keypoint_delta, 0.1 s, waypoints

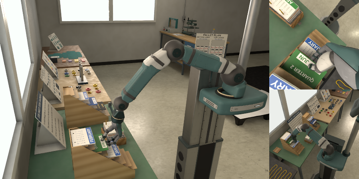R -140 707 989, -73 65 -19, 62 76 20, 14, tips 15 33 124, 21 61 126, 4 61 125. Base. Camera 1750, 1 38 92, 100 -2 0

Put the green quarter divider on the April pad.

R493500496503503503497497501t500500500m500500499 B501500500
